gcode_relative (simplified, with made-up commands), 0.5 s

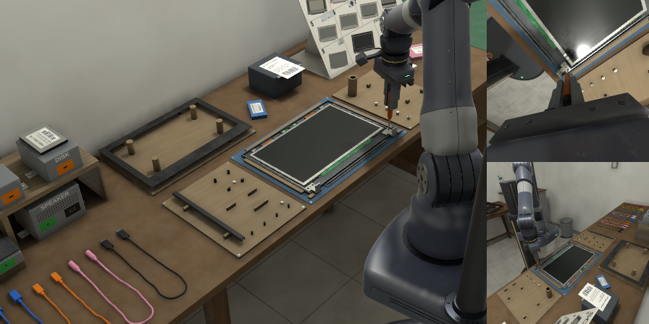R 346 -319 896, 0 0 -100, 87 -50 0, 13. Camera -263 1010 1816, 51 -61 -60, -80 -60 -7

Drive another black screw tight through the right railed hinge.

G91 G1 X-0.9 Y0.4 Z-0.1 A0.1 B-0.3 C-64.0 S0.0
